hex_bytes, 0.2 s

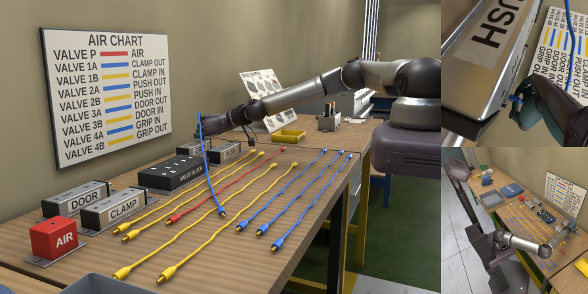R -79 308 1425, -55 43 72, -79 0 -61, 0, tips 15 36 104, 18 59 108, 7 45 62, -10 43 56, -22 42 51. Base. Camera 366, 0 24 97, 100 2 0

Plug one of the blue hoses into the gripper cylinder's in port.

7AE8237DF800800800FFF800800800800800800800800800800800800800800800800800800
